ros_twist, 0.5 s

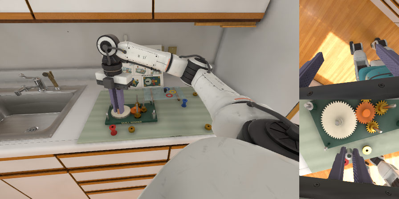R 485 -306 107, -2 4 -100, -95 -32 1, 17. L 319 192 244, 0 0 -100, 0 -100 0, 128. Base. Head -51 35. Camera 125 -69 446, 51 -64 -57, -78 -62 0

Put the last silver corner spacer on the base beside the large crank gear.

right_twist: {linear: {x: 0.102, y: 0.052, z: -0.004}, angular: {x: -0.08, y: -0.04, z: 0.10}}
right_gripper: {position: 0.000}
left_twist: {linear: {x: 0.000, y: 0.000, z: 0.000}, angular: {x: 0.00, y: 0.00, z: 0.00}}
left_gripper: {position: 0.128}
cmd_vel: {linear: {x: 0.000, y: 0.000}, angular: {z: 0.000}}
head: {pan: 0.00, tilt: 0.00}
